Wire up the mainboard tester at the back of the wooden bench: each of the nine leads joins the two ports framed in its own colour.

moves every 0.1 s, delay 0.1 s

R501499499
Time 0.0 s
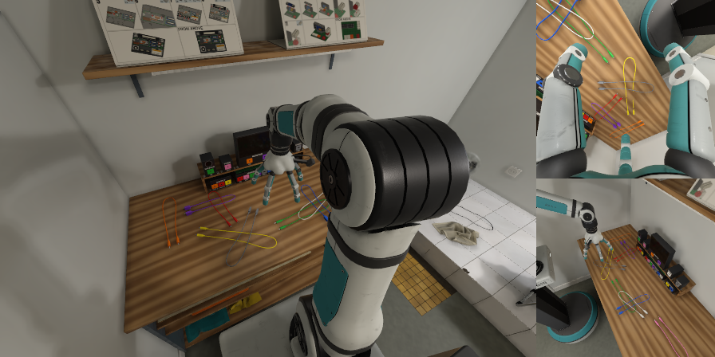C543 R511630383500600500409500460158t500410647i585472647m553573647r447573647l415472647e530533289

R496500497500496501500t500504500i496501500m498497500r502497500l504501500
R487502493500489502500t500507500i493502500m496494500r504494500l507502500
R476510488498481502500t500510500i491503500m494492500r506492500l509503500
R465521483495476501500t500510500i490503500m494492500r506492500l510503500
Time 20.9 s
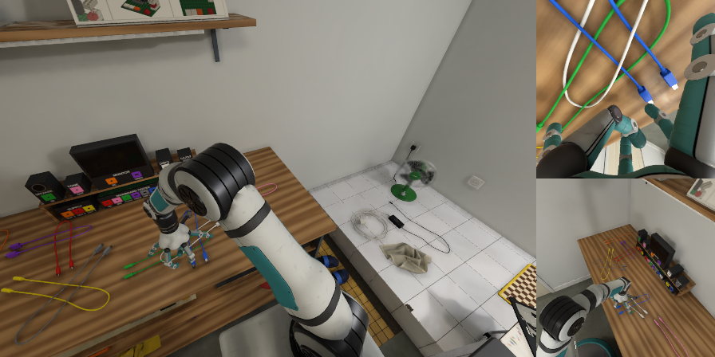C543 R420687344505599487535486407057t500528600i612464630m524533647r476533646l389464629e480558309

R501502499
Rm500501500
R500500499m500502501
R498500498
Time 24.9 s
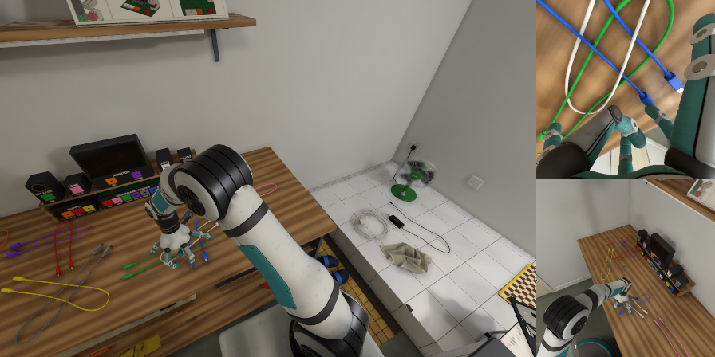C543 R419690345504599487530486406057t500528600i612464630m524533647r476533646l389464629e479560310

R497500498m500500501
R498501498m498500500
R498501498m495499498
R498501498m494499498
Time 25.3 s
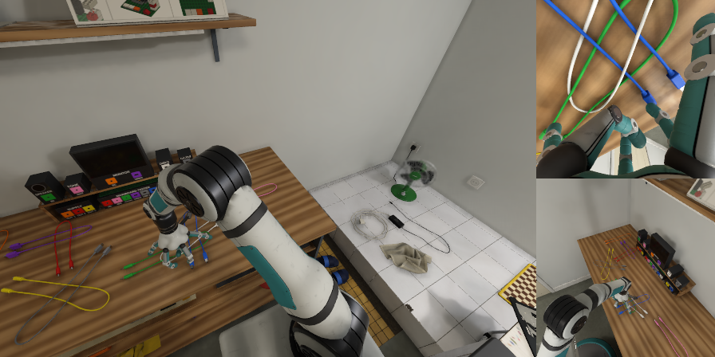C543 R418689345505599487530486406058t500528600i612464630m526533648r476533646l389464629e479560310

R497500498m494499497
R497500498
R498499498m501500500
R498499499m504501502
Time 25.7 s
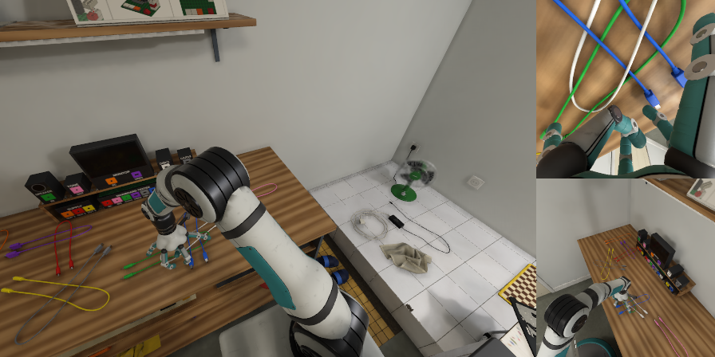C543 R417690344504599487530486406055t500528600i612464630m519532645r476533646l389464629e478560309

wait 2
Rm501500500
Rm501500500
hold
R502496501
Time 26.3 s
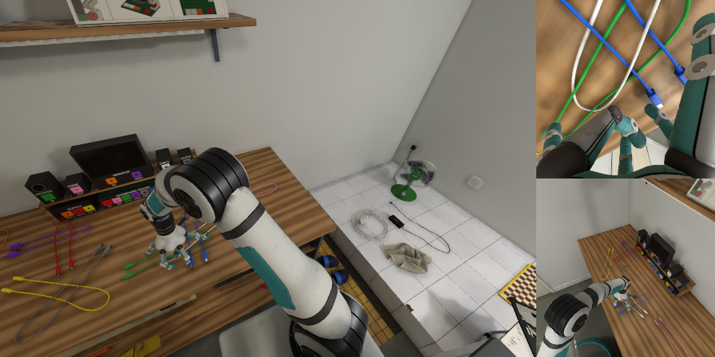C543 R416690344504599487530486406057t500528600i612464630m524533646r476533646l389464629e478561309

R504494502
R507495503
R510498503
R508500502
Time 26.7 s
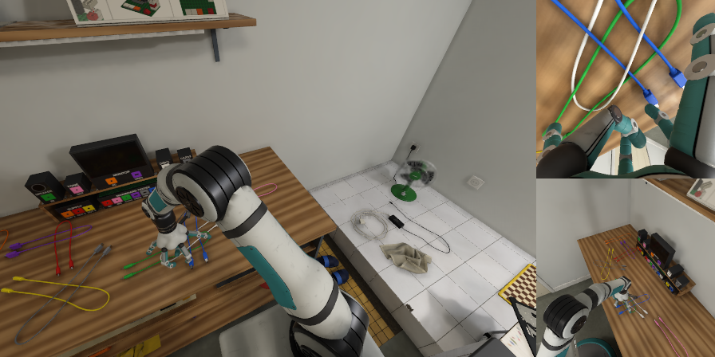C543 R417689345504599487530486406057t500528600i612464630m524533646r476533646l389464629e479560309

R504501500
R502502500
R501501500
R499500499
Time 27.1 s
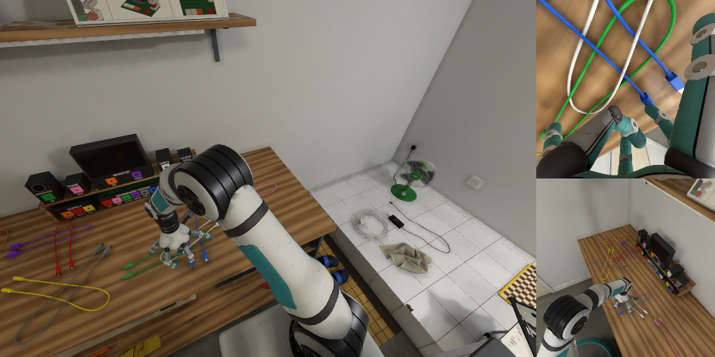C543 R419690345504599487530486406057t500528600i612464630m524533646r476533646l389464629e479560310

R497500498
R497500498
R498500499m499500501
hold
